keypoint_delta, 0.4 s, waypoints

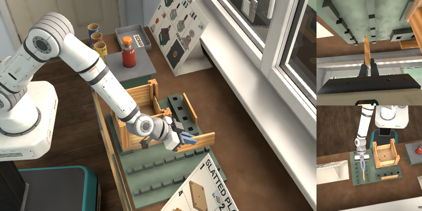R 99 1002 762, 77 61 18, -24 2 97, 7. Camera 1138, -1 73 68, 100 2 0

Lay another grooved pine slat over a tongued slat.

R484408552492508467504507454
